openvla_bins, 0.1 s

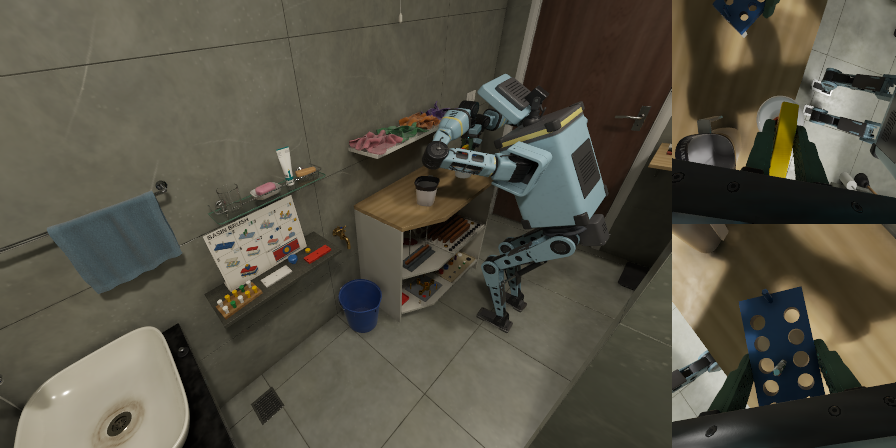R 771 -413 1684, -29 84 45, -24 -52 82, 64. L 680 -398 1439, 29 67 68, 71 32 -62, 21. Base. Camera 864, -12 -82 -56

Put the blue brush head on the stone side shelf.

134 123 117 124 112 116 124 128 128 128 128 128 128 0 128 128 128
